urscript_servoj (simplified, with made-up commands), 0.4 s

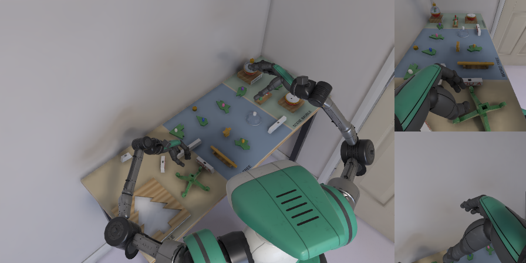R joints 90 58 -27 117 -107 69 -102, 521 -158 481, 42 75 -51, 90 -25 36, 96, tips 15 -12 123, 21 106 124, 4 106 125, -13 107 122, -28 104 102. L joints 78 44 -57 84 109 -75 -5, 542 101 109, -46 -35 -82, -66 75 5, 26, tips 15 -26 125, 23 -67 126, 7 -67 125, -10 -39 64, -21 -38 58. Torso joints 175. Base. Camera -176 332 1235, 58 -23 -78, -37 -93 0
right: servoj([1.5747, 1.0208, -0.4690, 2.0360, -1.8701, 1.2056, -1.7759])
right: rq_move(0)
right: set_thumb([0.015, -0.012, 0.123])
right: set_index([0.021, 0.106, 0.124])
right: set_middle([0.004, 0.106, 0.125])
right: set_ring([-0.013, 0.107, 0.122])
right: set_little([-0.028, 0.104, 0.102])
left: servoj([1.3556, 0.7659, -1.0011, 1.4599, 1.9040, -1.3030, -0.0811])
left: rq_move(187)
left: set_thumb([0.015, -0.026, 0.125])
left: set_index([0.023, -0.067, 0.126])
left: set_middle([0.007, -0.067, 0.125])
left: set_ring([-0.010, -0.039, 0.064])
left: set_little([-0.021, -0.038, 0.058])
set_torso([0.175])
set_base([0.000, 0.000, 0.0000])

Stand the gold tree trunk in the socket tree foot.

right: servoj([1.5740, 1.0216, -0.4682, 2.0360, -1.8691, 1.2052, -1.7764])
left: servoj([1.4883, 0.4975, -1.0536, 1.3235, 1.7724, -1.3377, -0.1199])
left: set_thumb([0.015, -0.027, 0.124])
left: set_ring([-0.010, -0.040, 0.066])
left: set_little([-0.021, -0.039, 0.060])
set_base([0.000, 0.000, 0.0001])
